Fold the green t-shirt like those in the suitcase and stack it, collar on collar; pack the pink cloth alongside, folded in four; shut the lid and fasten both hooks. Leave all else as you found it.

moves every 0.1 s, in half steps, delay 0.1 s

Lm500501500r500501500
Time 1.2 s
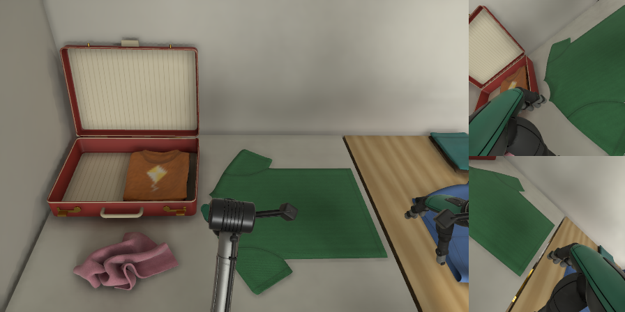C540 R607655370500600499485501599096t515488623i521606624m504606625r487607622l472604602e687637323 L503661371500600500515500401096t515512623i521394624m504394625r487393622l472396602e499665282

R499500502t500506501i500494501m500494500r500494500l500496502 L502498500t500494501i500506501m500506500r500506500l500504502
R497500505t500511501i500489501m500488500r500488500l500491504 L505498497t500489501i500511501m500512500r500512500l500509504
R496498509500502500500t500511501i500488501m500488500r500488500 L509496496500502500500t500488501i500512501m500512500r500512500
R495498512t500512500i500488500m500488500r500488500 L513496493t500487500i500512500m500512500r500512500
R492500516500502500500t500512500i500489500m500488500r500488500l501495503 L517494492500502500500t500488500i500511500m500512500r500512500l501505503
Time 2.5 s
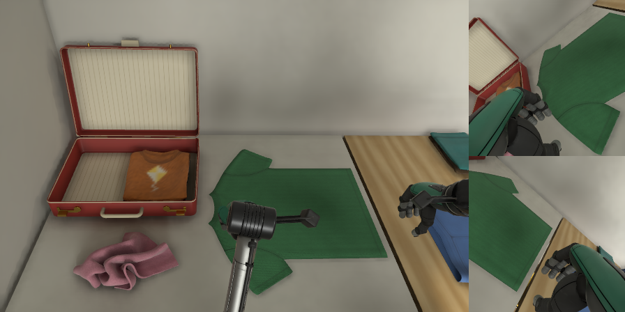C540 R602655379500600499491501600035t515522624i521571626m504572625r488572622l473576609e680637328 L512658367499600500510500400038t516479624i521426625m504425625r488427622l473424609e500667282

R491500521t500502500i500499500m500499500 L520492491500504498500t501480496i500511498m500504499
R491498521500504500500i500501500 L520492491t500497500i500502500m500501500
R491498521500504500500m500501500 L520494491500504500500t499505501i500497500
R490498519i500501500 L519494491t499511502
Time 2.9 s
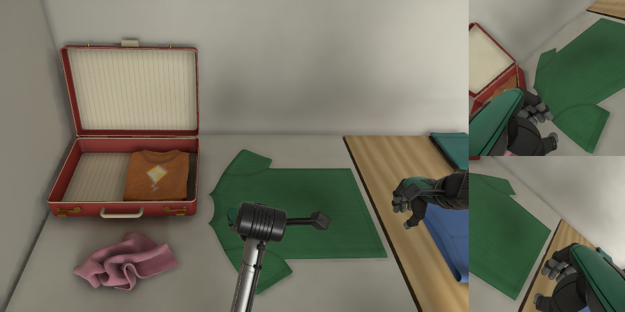C540 R600656384500600500493500600031t515524624i521569625m504570625r488571622l473573609e676637330 L516657365500600500507500400021t516468622i521434624m504429625r488427622l473425609e501667283

R490500517502502500500 L516494490500502500500m500499500
R493500514 L513494493500502500500
R496500509500502500500 L511496495
R498500507
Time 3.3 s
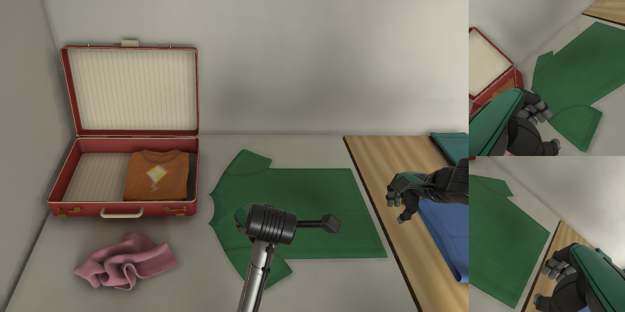C540 R598655388500600500495500600032t515524624i521570625m504570625r488571622l473573609e673636332 L520656363500600500505500400035t515478624i521428625m504428625r488427622l473425609e502667283

hold
R500498500
hold
hold
hold
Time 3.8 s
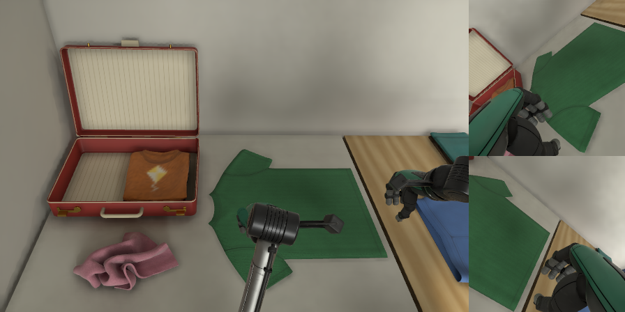C540 R598655389500600500496500600032t515524624i521570625m504570625r488571622l473573609e672636332 L520656363500600500505500400036t515478624i521428625m504428625r488427622l473425609e502667283

R500502500 L500502500
R500512500e496524499 L500512500e496510501
R500530500e488558501 L500528500498500500500e493528504
R498548500498500500500e482582502 L500546502e491544506
R499556502e482588502 L500556502e490550502
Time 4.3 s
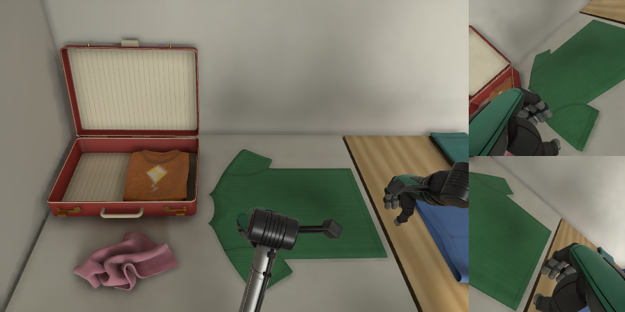C540 R598660388500600500495500600032t515524624i521570625m504570625r488571622l473573609e671642332 L521660363500600499505499400036t515478624i521428625m504428625r488427622l473425609e501670283

R500554502e484582504 L500552502e488550503
R500546500e485574506 L500546500e489548507
R500538498e486568510 L500538498e492546510
R500538498e486568510 L500538498e493546512
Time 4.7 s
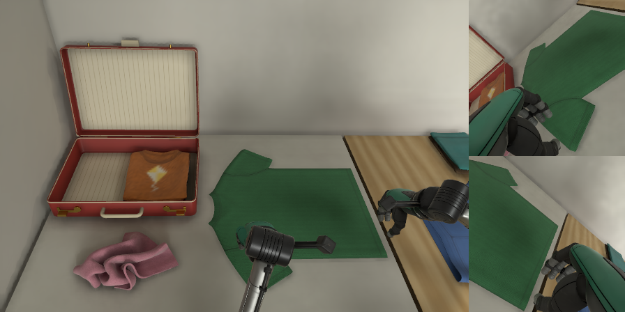C540 R598672389500600499496501600032t515524624i521570625m504570625r488571622l473573609e668660333 L521672363500600499505499400036t515478624i521428625m504428625r488427622l473425609e499681284

R500540500e484570510 L500538500e491546513
R500538500e482570511 L500538500e489546515
R501528498e479568513 L500530498e488544519
R501514498e473560515 L500514498e488536526
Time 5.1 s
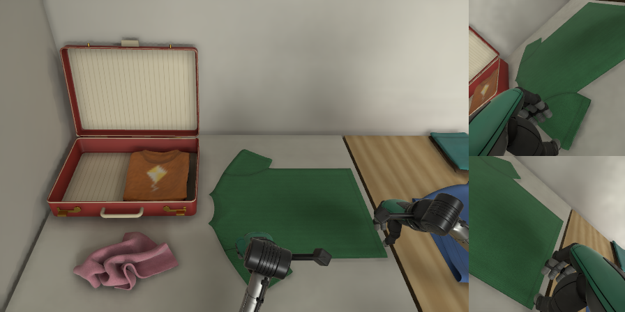C540 R598680389500600499496501600032t515524624i521570625m504570625r488571622l473573609e665675334 L520680363500600499505499400036t515478624i521428625m504428625r488427622l473425609e497691286

R500500498502500500500e477536508 L501500496502502500500e490514517
R506504507500500500500 L504526507496500501500e505508486
hold
hold
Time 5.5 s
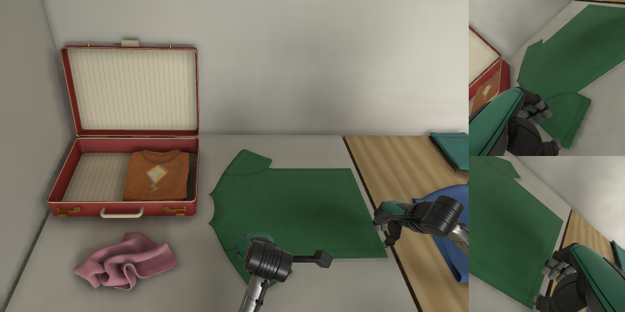C540 R598680389500600500496500600032t515524624i521570625m504570625r488571622l473573609e663678335 L520680363500600499505499400036t515478624i521428625m504428625r488427622l473425609e496692288

hold
hold
Re509490504
R500502500e530466513
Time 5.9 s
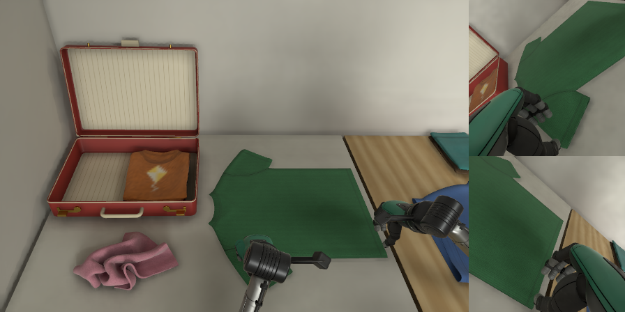C540 R598680389500600500496500600032t515524624i521570625m504570625r488571622l473573609e664679335 L520681363500600500505500400036t515478624i521428625m504428625r488427622l473425609e497693288

Re546442520
Re547432517
Re545430514
Re538428511
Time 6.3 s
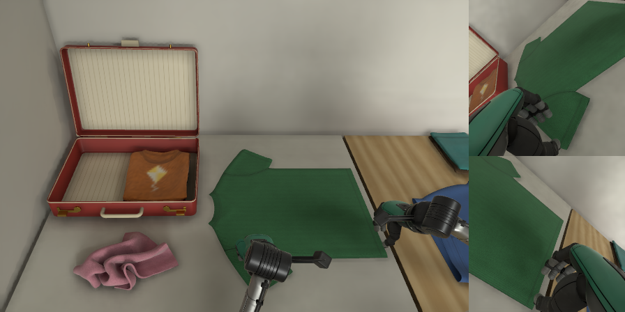C540 R598680389501600500496500600032t515524624i521570625m504570625r488571622l473573609e671668339 L521680363500600499505499400036t515478624i521428625m504428625r488427622l473425609e497694288

Re533428509
Re528428506
R500498500e524428505
R500498500e517438502
